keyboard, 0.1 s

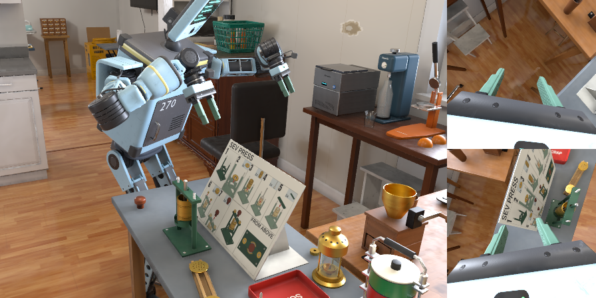R -32 411 1372, 41 87 -28, -55 -1 -84, 60. L 295 419 1826, 45 87 -21, -43 0 -90, 70. Base. Camera 765, 1 35 94, 100 -2 0

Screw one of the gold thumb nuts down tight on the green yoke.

B 3 4 -0.3
